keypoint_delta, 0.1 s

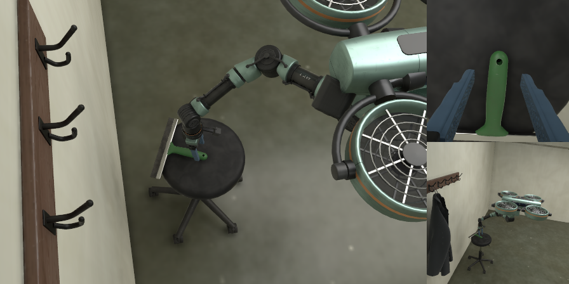R 35 1481 651, 16 99 -4, -24 0 -97, 58. Camera 2102, 5 91 42, 100 -6 0

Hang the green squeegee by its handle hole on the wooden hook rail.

R476518505523495494523494494
